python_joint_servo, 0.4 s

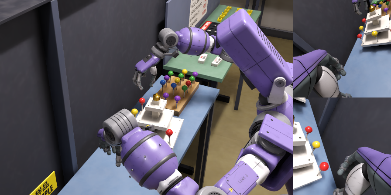R joints 127 42 -78 82 95 -68 -6, 628 -132 159, -2 1 -100, 68 73 -1, 31, tips 15 24 124, 24 69 125, 7 70 125, -10 41 66. L joints 142 81 -83 98 109 -79 -20, 490 360 216, 0 0 -100, -77 64 0, 42, tips 15 -18 124, 24 -75 126, 6 -75 126, -10 -41 66. Torso joints 300. Camera 50 1063 980, 36 -75 -55, -90 -44 2
right.servo_j([2.225, 0.726, -1.368, 1.425, 1.667, -1.181, -0.113])
right.gripper.move(0.031)
right.move_thumb(0.015, 0.024, 0.124)
right.move_index(0.024, 0.069, 0.125)
right.move_middle(0.007, 0.070, 0.125)
right.move_ring(-0.010, 0.041, 0.066)
left.servo_j([2.471, 1.411, -1.443, 1.712, 1.909, -1.374, -0.344])
left.gripper.move(0.042)
left.move_thumb(0.015, -0.018, 0.124)
left.move_index(0.024, -0.075, 0.126)
left.move_middle(0.006, -0.075, 0.126)
left.move_ring(-0.010, -0.041, 0.066)
torso.move(0.300)

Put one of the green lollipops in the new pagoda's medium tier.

right.servo_j([2.198, 0.908, -1.341, 1.417, 1.684, -1.193, -0.206])
right.gripper.move(0.025)
right.move_thumb(0.015, 0.027, 0.124)
right.move_index(0.024, 0.068, 0.125)
right.move_middle(0.007, 0.068, 0.125)
right.move_ring(-0.010, 0.040, 0.065)
left.servo_j([2.474, 1.410, -1.441, 1.711, 1.909, -1.379, -0.343])
left.move_index(0.024, -0.076, 0.126)
left.move_ring(-0.010, -0.041, 0.065)
torso.move(0.298)
